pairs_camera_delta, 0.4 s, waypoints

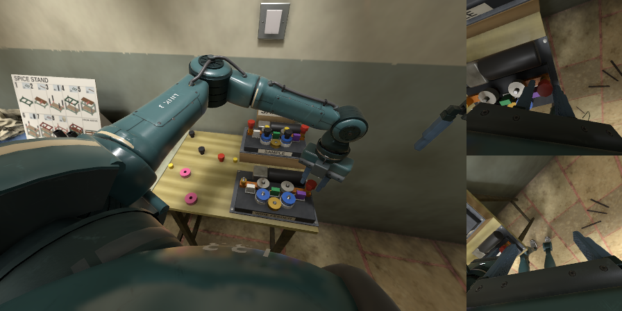R 458 -1 313, 0 72 69, 81 40 -42, 110. L 238 84 472, 0 72 70, 77 44 -46, 36. Base. Camera 480, 0 -72 -69

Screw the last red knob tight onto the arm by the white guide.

L: position x=-19 y=-32 z=-13 rotation rx=+0.0 ry=-2.8 rz=-2.7 | base forward=+0 left=+0 turn_left=+0.0
